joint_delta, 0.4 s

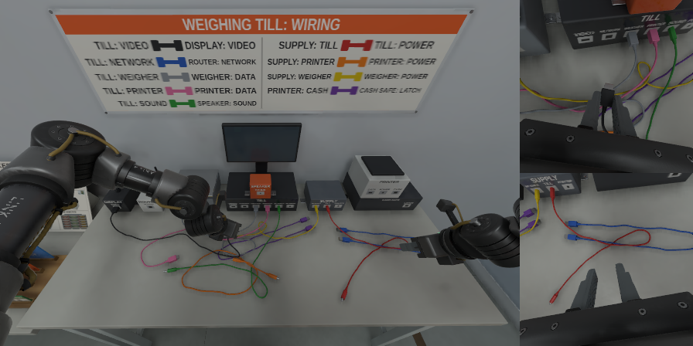R joints 98 81 -113 132 -57 -25 -56, 414 -427 149, 41 7 -91, 17 -99 0, 30. L joints 91 19 -124 112 -43 -38 -30, 523 98 72, 45 -21 -87, -40 -92 1, 19. Torso joints 779. Base. Head 0 42. Camera 134 0 682, 74 0 -67, 0 -100 0

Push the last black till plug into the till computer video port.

R500500500501499500501500 L465444520371414509674481 B500500500
